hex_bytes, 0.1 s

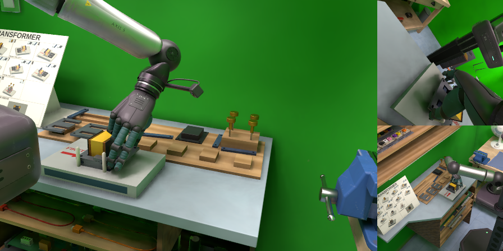R -118 305 634, -28 96 9, -22 3 -98, 96, tips 12 2 126, 23 120 117, 3 108 126, -10 40 66, -21 39 59. Base. Camera 361, 2 34 94, 100 -6 0

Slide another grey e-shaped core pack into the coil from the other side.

7F98017FF80080080025F800800800800800800800800800800800800800800800800800800
